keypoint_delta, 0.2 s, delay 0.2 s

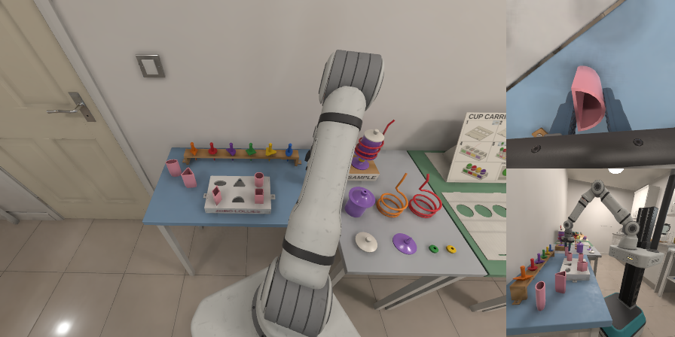R 251 707 607, 0 100 0, -52 0 -85, 28. Base. Head -25 48. Camera 768, 0 74 68, 100 0 0

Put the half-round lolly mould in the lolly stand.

R496451498503500489499500515 B500500500 E501500
